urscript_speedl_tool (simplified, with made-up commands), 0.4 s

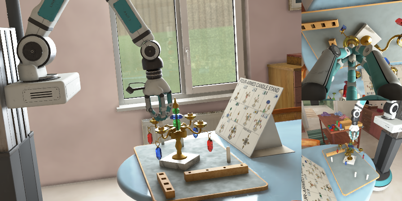R 8 305 1388, 5 100 5, 77 -7 63, 10, tips 0 -11 146, 12 -3 146, 7 12 147, -8 11 147, -12 -3 146. Base. Camera 543, -2 17 99, 100 9 0

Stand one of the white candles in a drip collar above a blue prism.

speedl(in_tool([0.002, 0.000, 0.008, 0.00, 0.00, 0.00]), a=5)
rq_move(255)
set_thumb([0.000, -0.003, 0.002])
set_index([0.000, 0.000, 0.000])
set_middle([0.000, 0.000, 0.000])
set_ring([0.000, 0.002, 0.002])
set_little([0.003, 0.000, -0.003])
set_base([0.000, 0.000, 0.000])
